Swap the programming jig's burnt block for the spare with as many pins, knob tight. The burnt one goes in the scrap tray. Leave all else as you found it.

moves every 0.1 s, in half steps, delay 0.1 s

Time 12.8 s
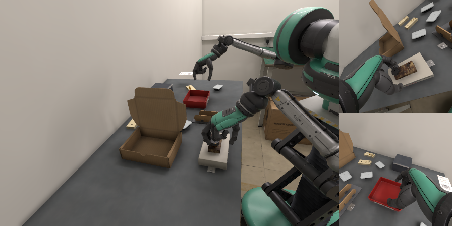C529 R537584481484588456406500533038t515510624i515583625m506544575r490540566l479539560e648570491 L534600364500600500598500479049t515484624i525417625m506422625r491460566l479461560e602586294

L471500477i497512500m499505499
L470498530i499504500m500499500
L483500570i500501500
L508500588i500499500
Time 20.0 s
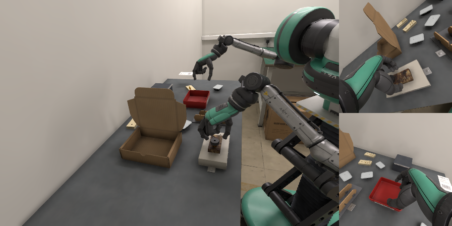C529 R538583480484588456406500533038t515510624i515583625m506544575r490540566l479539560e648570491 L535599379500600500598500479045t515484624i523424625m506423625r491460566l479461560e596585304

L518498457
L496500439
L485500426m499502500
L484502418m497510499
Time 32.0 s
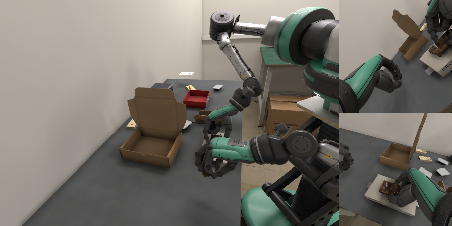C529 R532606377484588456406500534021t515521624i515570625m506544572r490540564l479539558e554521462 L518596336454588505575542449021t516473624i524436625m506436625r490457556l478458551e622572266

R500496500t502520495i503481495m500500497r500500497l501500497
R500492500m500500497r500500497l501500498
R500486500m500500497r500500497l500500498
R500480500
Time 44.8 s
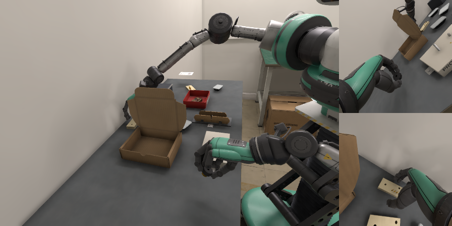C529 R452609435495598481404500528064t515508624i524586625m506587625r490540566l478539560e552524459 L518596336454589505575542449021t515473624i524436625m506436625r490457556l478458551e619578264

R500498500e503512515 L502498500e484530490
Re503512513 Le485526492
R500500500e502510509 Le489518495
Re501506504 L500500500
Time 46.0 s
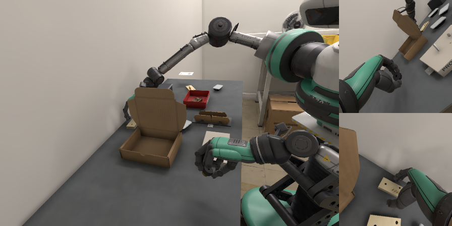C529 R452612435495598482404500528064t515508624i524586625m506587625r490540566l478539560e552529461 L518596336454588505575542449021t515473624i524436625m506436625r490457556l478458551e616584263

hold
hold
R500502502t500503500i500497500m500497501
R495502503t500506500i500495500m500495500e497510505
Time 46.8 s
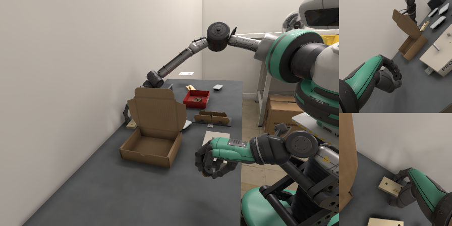C529 R451614436494598482404499528050t515515624i524579625m507581625r490540566l478539560e551532463 L518595336454588505575542449021t515473624i524436625m506436625r490457556l478458551e616585263

R498502501t500504500i500495500m500495500
R496502501t500504500i500495500m500495500
R498504501t500504500i500495500m500495500
Rt500504500i500494500m500495500
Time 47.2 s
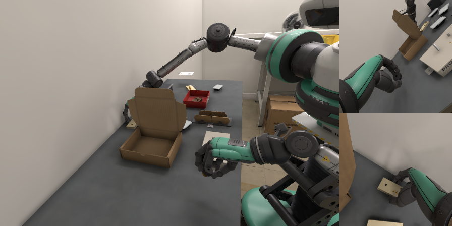C529 R450614436494598482404499528040t515519624i524573626m507576625r490540566l478539560e551533462 L518596336454589505575542449021t515473624i524436625m506436625r490457556l478458551e616585263

Rt500504500i500499500m499495500
Rt500499500m499495500
Rm500495501
R502502500t500506499i499496499m500498500
R502498500t501518496i499491498m500494498r500501498l501501498
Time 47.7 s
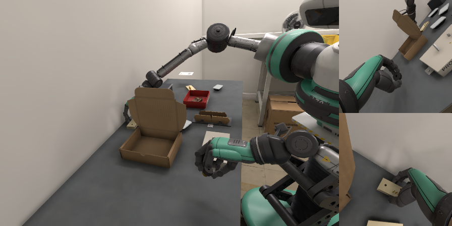C529 R450613436494598482404499528038t515519625i524572626m507572626r490540566l478539560e551533462 L518596336454588505575542449021t515473624i524436625m506436625r490457556l478458551e616585263

R502494500t502528492i499486497m499490496r500500497
R502484500t503529491i499485496m499488495r500500497l501500497
R504474499i498484496m499487495r500500497l500500498
R506468499t503525493i498486496m500489496r500500497l500500498
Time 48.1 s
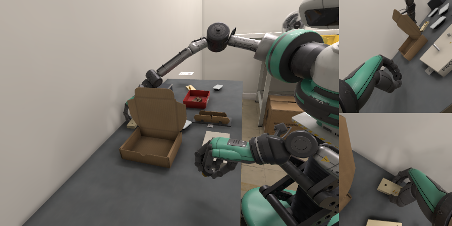C529 R450610436495598482404500528034t515522624i524571625m506572625r490540562l479540556e552531463 L518596336454588505575542449021t515473624i524436625m506436625r490457556l478458551e616585263

R508470502t502520495i499488497m500491497r500500497l500500498
R508480502r500500497l501501498
Rt502523494i499487497m499490497l501501498
Rt503526493i498486497m499489497r500501497l500501498
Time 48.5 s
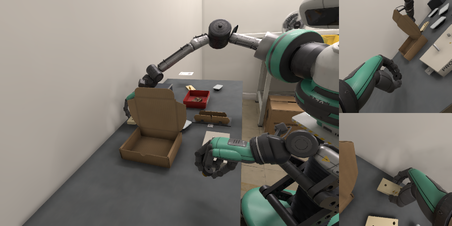C529 R452607436495598482404500528035t515522624i524571625m506572625r490540559l479540554e553529465 L518596336454588505575542449021t515473624i524436625m506436625r490457556l478458551e616585263

Rt503529491i498485496m499488496l500500498
Rl500500498
Ri498484496m500487496r499501499l500501498
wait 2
R509468504499500504500r500501499
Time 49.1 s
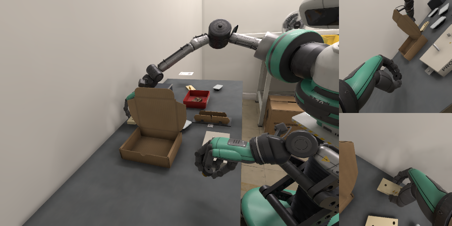C529 R451607436495598482404500528034t515522624i524571625m507572625r490542557l478542551e553529465 L518596336454588505575542449021t515473624i524436625m506436625r490457556l478458551e616585263

R520438509498502508500
R538414511497504512500
R558416508499504514500
R579428498496502516500
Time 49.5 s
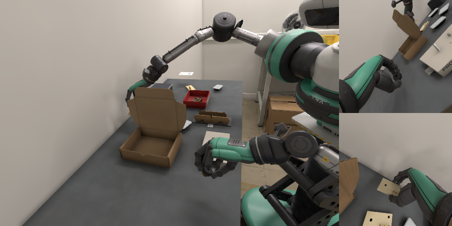C529 R458593438487597481405493530034t515522624i524571625m507572625r490542556l478542551e562520473 L518596336454588505575542449021t515473624i524436625m506436625r490457556l478458551e616585263

R595446490494502517500
R603462483494504515500
R604466477495504513500
R603470471496502507500 Lt503482494
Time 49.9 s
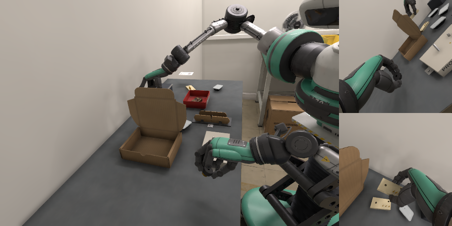C529 R477583434475594478407483532034t515522624i524571625m507572625r490542556l478542551e578518486 L518596337454588505575542449021t515473624i524436625m506436625r490457556l478458551e616585263

R603472465498502501500
R600474460499502494500
R597476455501502488500
R594478452502500482500
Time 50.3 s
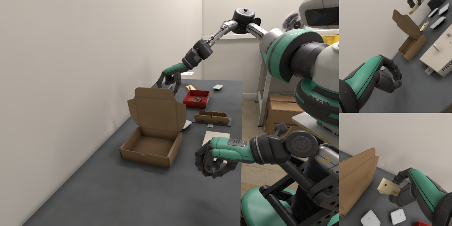C529 R500577425477595477407486534034t515522624i524571625m507572625r490542556l478542551e588520493 L518596336454588505575542449021t516473624i524436625m506436625r490457556l478458551e616585263

R593480448503500478500
R590484441504500476500
R587488434506500477500
R579496426505500481500
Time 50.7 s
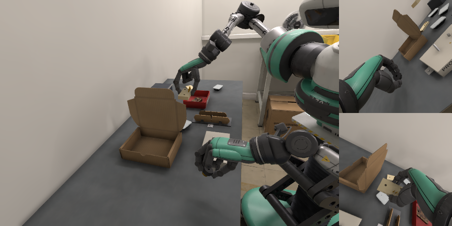C529 R516574415489597479406497534034t515522624i524571625m507572625r490542556l478542551e589512488 L518596336454588504575542449021t516473624i524436625m506436625r490457556l478458551e616585263

R569502416503500486500
R555512406500500492500
R544522400e441460418
R535532397500502498500t504528491r500501500e417488419
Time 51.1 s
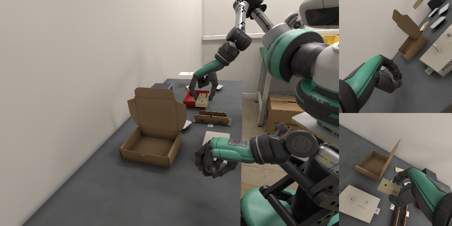C529 R529576395494598481406501535034t515522624i524571625m507572625r490542556l478542551e583500474 L518595336454588504575542449021t516473624i524436625m506436625r490457556l478458551e616585263

R527542402500502502500e404512418 Lt501482495m500507498
R520564416e403536424
R513576435498500501500e410552438
R509576461e425560460
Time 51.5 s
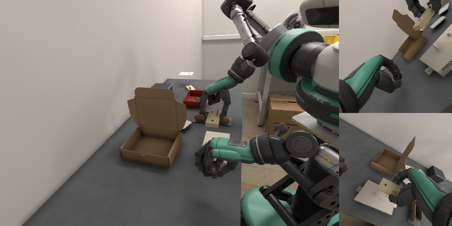C529 R532587380493598482407500536034t516522624i524571625m507572625r490543556l478542551e564505458 L518596336454589504575542449021t516473624i524436625m506436626r490457556l478458551e616585263

R505560481e447556479
R501536494
hold
hold
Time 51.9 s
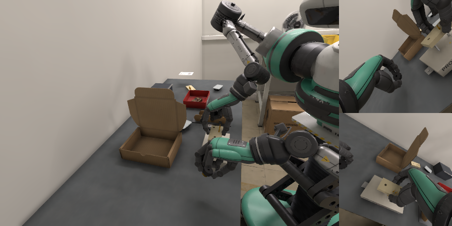C529 R532596378493598481407500536034t516522624i524571625m507572625r490543556l478542551e557513455 L518596336454589505575542449021t516473624i524436625m506436626r490457556l478458551e616584263

hold
hold
hold
R502500499498498500500
R502504499498498501500
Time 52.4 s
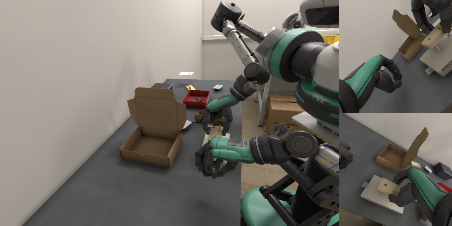C529 R533596378493598480407500536034t516522624i524571625m507572625r490543556l478542551e557513455 L518596336454588505575542449021t516473624i524436625m506436626r490457556l478458551e616584263

R502508500498498501500
R502510500
R500510500
R500510500
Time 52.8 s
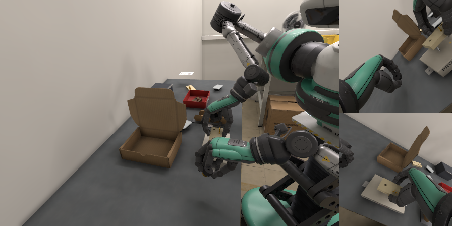C529 R533598378492598479406500535034t516522624i524571625m507572625r490543556l478542551e556513455 L518596336454588505575542449021t516473624i524436625m506436626r490457556l478458551e616584263

R500512500
R502512500
R500512500
R500510500
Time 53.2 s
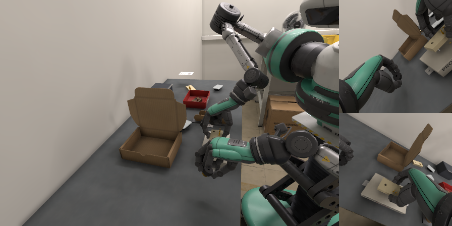C529 R533600378492598479406500535034t516522624i524571625m507572625r490543556l478542551e555514454 L518596336454588505575542449021t516473624i524436625m506436626r490457556l478458551e616584263

R500510500
R502510500
R502512500
R500512500
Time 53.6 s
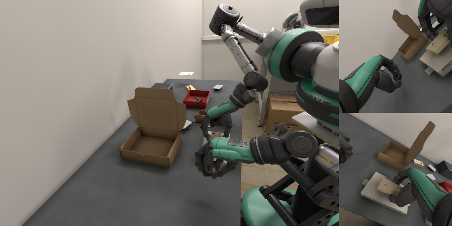C529 R533603378492598479406500535034t516522624i524571625m507572625r490543556l478542551e554516453 L518596336454588505575542449021t516473624i524436625m506436626r490457556l478458551e616584263

R500512500
R500512500
R502510500
R502510500
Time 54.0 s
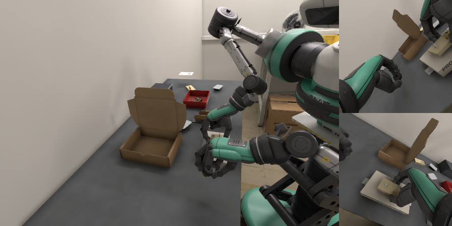C529 R533605378492598479406500535034t516522624i524571625m507572625r490543556l478542551e553518453 L518596336454589505575542449021t516473624i524436625m506436626r490457556l478458551e616584263

R502508500
hold
R500498500
hold
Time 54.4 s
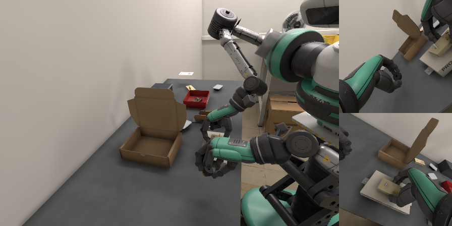C529 R533605378492598480406499535034t516522624i524571625m507572625r490543556l478542551e553519453 L518596336454588505575542449021t516473624i524436625m506436626r490457556l478458551e616584263

hold
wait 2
Rt501518496i499490498m499492498
R500498500t500503500i500498500m500499500e498510501
Rt500499500i500501500m500501500e496514507
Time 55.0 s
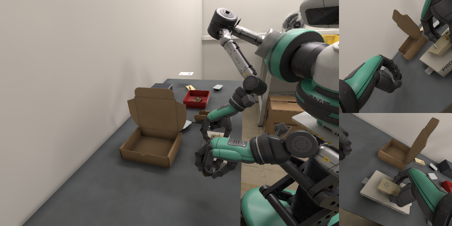C529 R533605378492598480406500535035t516522624i524572625m506572625r490543556l478542551e553519454 L518596336454588505575542449021t516473624i524436625m506436626r490457556l478458551e616584263

R500498500t501499500i500502500m500501500e494520507
R502496500t501499500i500502500m500502500e496518509
R502490500t500498500i500502500m500503500e498514510
R502464500t500493500i500506500m500507500r500499502l500499502e508496516
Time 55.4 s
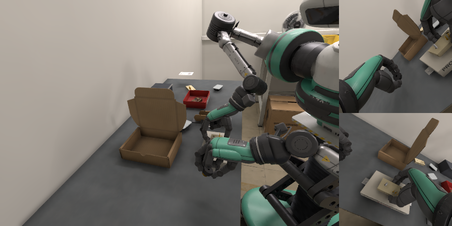C529 R533605378492598480406500535040t516520625i524574626m506574625r490543556l478542551e552523456 L518596336454588505575542449021t516473624i524436625m506436626r490457556l478458551e616585263

R500430502t499491500i500508500m500509500r500497504l500499503e521476524 L501494502
R500406510t499494500m500506500r500498506l501498506e532468536 L505476512504496499500
R496394524m500502500r500499504l500499504 L510454527510490500500
R489406553 L522450556518484502500
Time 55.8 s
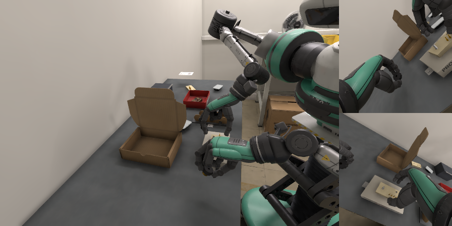C529 R532587380492598479406500535056t515512625i524582626m507582625r490541562l479540556e558517463 L519591339454588506577543453021t516473624i524436625m506436626r490457556l478458551e614585264

R481428582500500498500r500500502l500500502 L530458581522480501500
R474450601501500496500 L533472596520476486500
R470464608501500496500r500500502 L528486597511476470500
R465474611502502499500r500500502l500500502 L522498588500478455500
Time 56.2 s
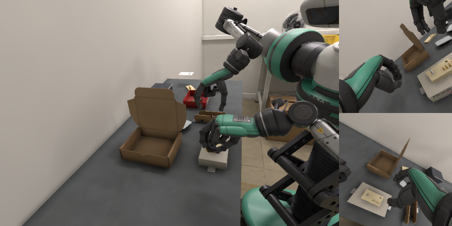C529 R528576398494598479406502535056t515511625i524582626m507582625r490540564l478540558e571522483 L525585357460591511587541471021t516473624i524436625m506436626r490457556l478458551e600592278

R462478610505504503500r500500502 L518506572494480449500
R454484606510506509500l501500501 L515514559490482448500
R449490601511508515500 L512522546488484454500
R444496598514510520500 L508532529491490469500
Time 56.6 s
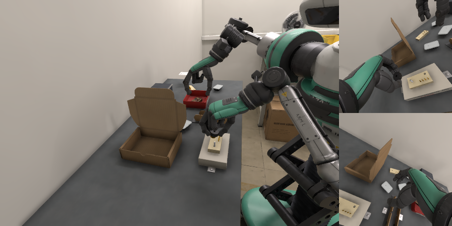C529 R520572418490598483407497537056t515511625i524582626m507582625r490540566l479540559e583534496 L529588368489599503598511481021t516473624i524436625m506436626r490457556l478458551e582589297

R441498595515510522500 L505536514495494485500
R437500594517510525500 L501526502t500482495m500508497
R435502592516512526500 L500510500
R437504594518512527500
